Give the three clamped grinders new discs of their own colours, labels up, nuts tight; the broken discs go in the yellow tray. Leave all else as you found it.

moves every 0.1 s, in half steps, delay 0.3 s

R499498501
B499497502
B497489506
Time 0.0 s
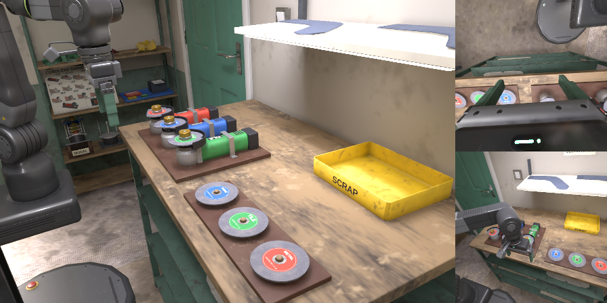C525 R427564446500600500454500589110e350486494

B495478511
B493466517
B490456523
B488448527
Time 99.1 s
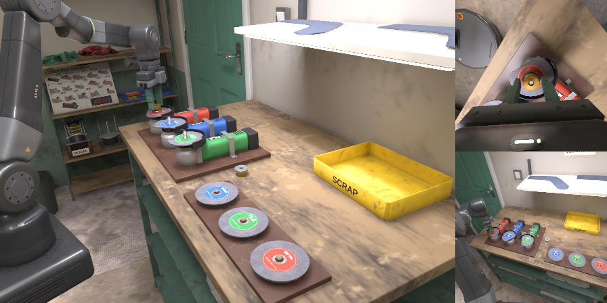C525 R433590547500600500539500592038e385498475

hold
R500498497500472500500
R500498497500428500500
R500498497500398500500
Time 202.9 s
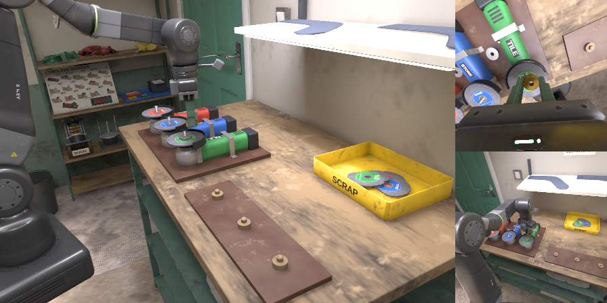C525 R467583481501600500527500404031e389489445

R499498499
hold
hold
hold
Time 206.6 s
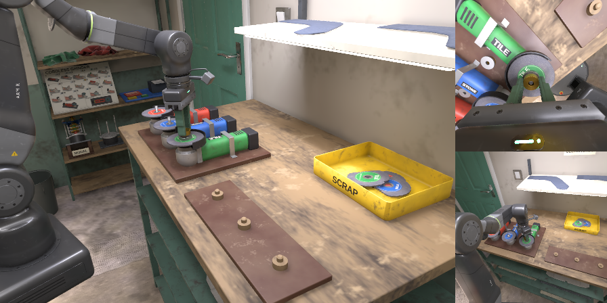C525 R464590482500600500456500410030e390489446

R499500499500612500500
R499500499500614500500
R499500499500614500500
R499500499500612500500
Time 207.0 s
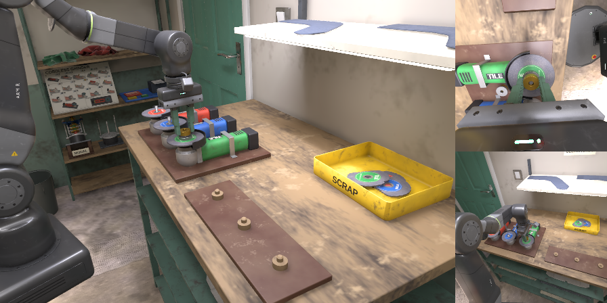C525 R464590482500600500404500472030e390489446

R499500499500612500500
R499500499500612500500
R499500499500614500500
R499500499501614499500
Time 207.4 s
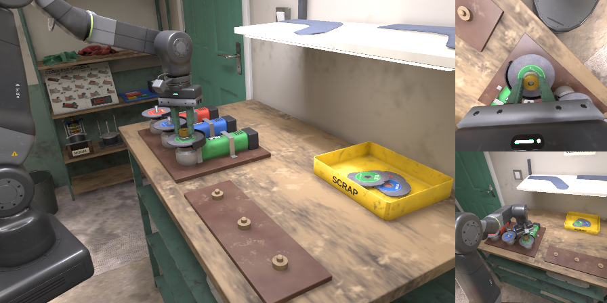C525 R464590482500600500415500552030e390489446

R499500499501612499500
R499500499500612500500
R499500499500614500500
R499500499500614500500
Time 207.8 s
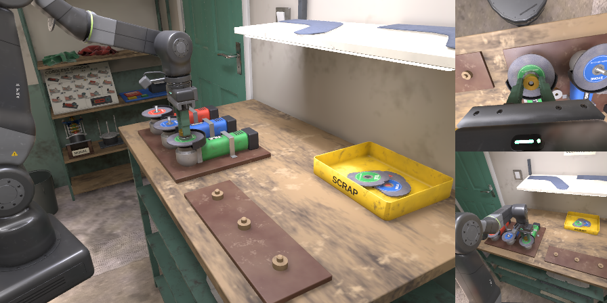C525 R464590482501600500481500598030e390489446

R499500499500612500500
R499500499500612500500
R499500499500612500500
R499500499501614499500
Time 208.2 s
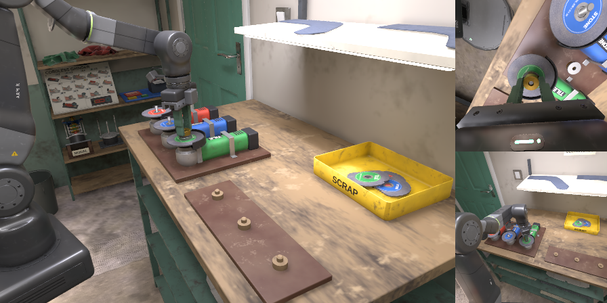C525 R464590482500600500559500580030e390489446

R499500499501614499500
R499500499500612500500
R499500499500612500500
R499500499500606500500
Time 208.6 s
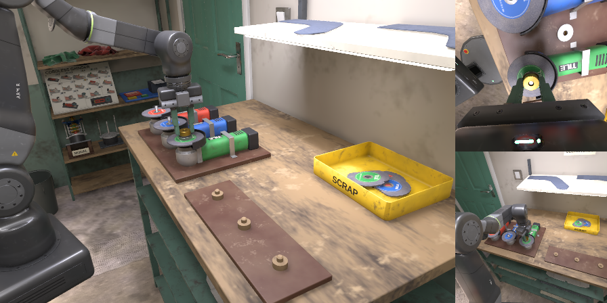C525 R464590482500600500599500511030e390489446

R499500499500568500500
hold
R499500499500504500500
hold
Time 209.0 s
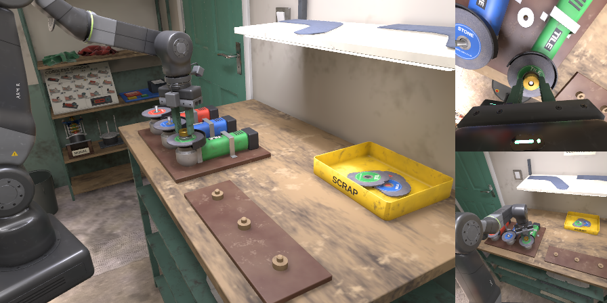C525 R464590482500600500579500438030e390489446

R499500499500500500511
hold
hold
hold
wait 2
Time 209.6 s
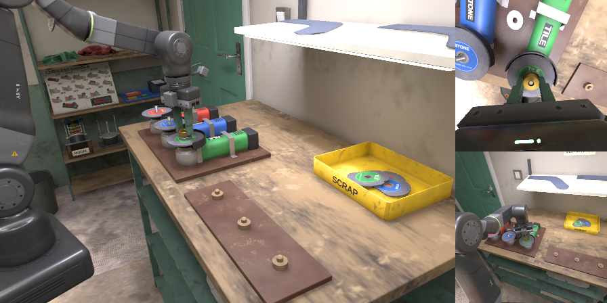C525 R464590482500600500576500435030e390489446

R497500500500492500500
R497500500500452500500
R499498499500410500500
R499498499500388500500
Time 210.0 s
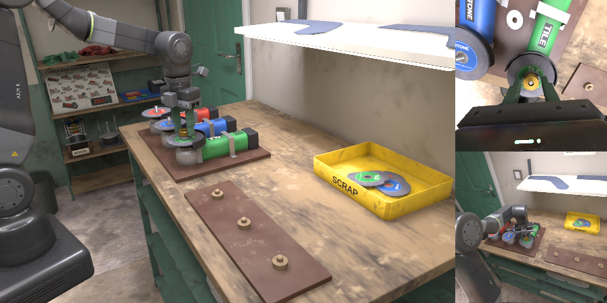C525 R464590482500600500577500436041e390490446

R499498499500384500500
R499498499500384500500
R499498499500384500500
R499500499500384500500
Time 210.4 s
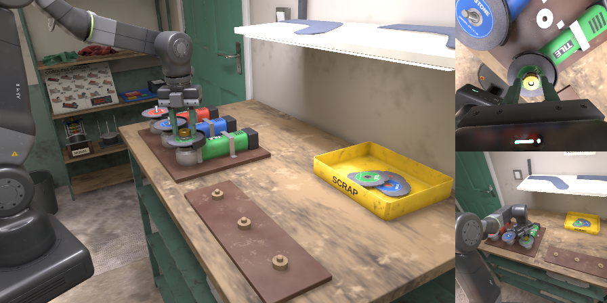C525 R464590482500600500600500505041e390489446

R500500500500382500500
R500498500500382500500
R499498499500384500500
R497500500500384500500
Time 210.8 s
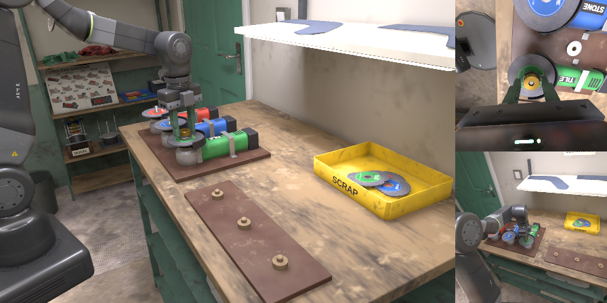C525 R464590482500600500561500579041e390489446

R497500500500384500500
R499498499500384500500
R499498499500384500500
R499498499500382500500
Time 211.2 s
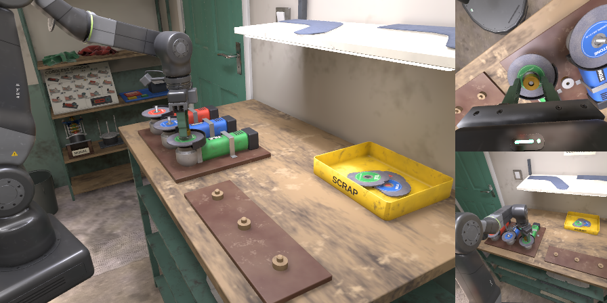C525 R464590482500600500481500598041e390489446

R499500499500382500500
R499500499500384500500
R499500499499384499500
R499498501499384499500
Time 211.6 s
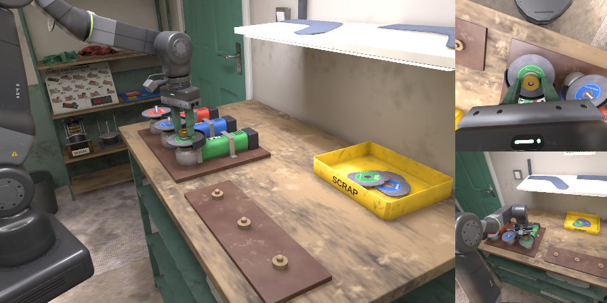C525 R464590482500600500413500549041e390489446

R499498501500384500500
R499498499500384500500
R499500499500390500460
R499498499500430500500
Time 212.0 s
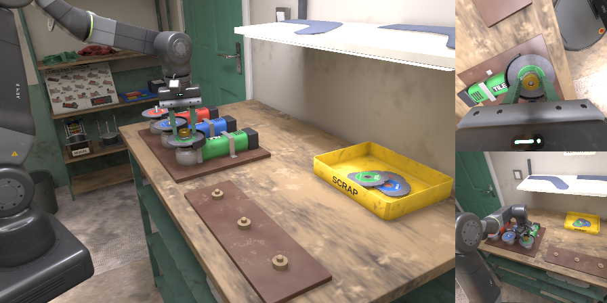C525 R464590482500600500406500467041e390489446

R499498499500474500500
hold
hold
hold
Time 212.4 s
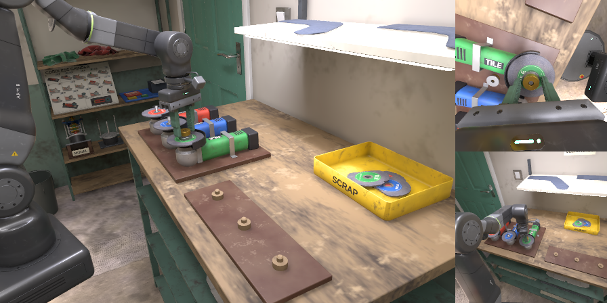C525 R464590482500600500435500424040e390489446

R499500499500508500500
R499500499500548500500
R499500499500590500500
R499500499500612500500
R499500499500616500500
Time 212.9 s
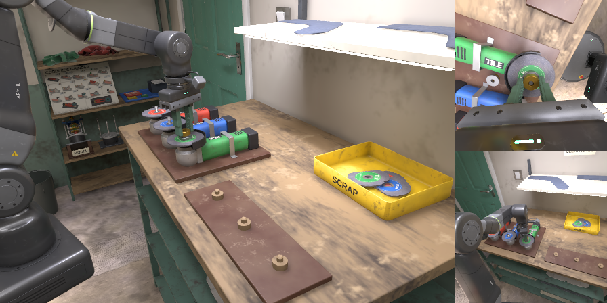C525 R464590482500600500430500428030e390489446

R499500499500616500500
R499500499500618500500
R499500499500618500500
R499500499500616500500
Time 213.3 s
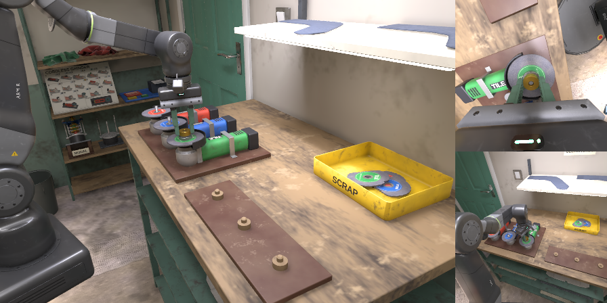C525 R464590482500600500400500500030e390489446

R499500499500616500500
R499500499500618500500
R499500499500618500500
R499500499500616500500
